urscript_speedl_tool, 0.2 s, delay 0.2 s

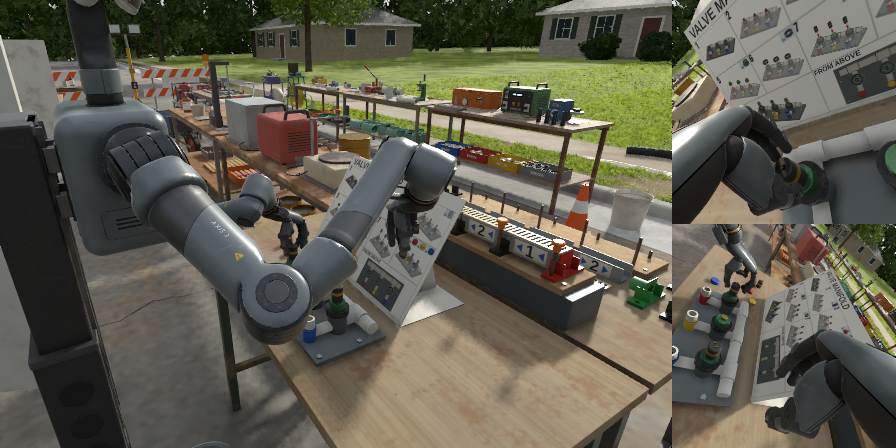R 134 388 797, 0 100 0, -12 0 99, 37, tips 16 20 123, 26 74 124, 6 74 125, -13 40 66. L -124 527 1078, 0 100 0, -61 0 -80, 38, tips 17 -19 123, 26 -74 125, 6 -74 124, -13 -40 66. Base. Camera 665, 0 39 92, 100 0 0

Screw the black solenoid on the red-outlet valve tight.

speedl(in_tool([0.000, 0.000, 0.000, 0.00, 0.00, 0.00]), a=5) # right
rq_move(155) # right
set_thumb([0.000, 0.000, 0.000]) # right
set_index([0.000, 0.000, 0.000]) # right
set_middle([0.000, 0.000, 0.000]) # right
set_ring([0.000, 0.000, 0.000]) # right
speedl(in_tool([0.000, -0.002, -0.002, -0.01, 0.01, -0.07]), a=5) # left
rq_move(154) # left
set_thumb([0.000, 0.000, 0.000]) # left
set_index([0.000, 0.000, 0.000]) # left
set_middle([0.000, 0.000, 0.000]) # left
set_ring([0.000, 0.000, 0.000]) # left
set_base([0.000, 0.000, 0.00])
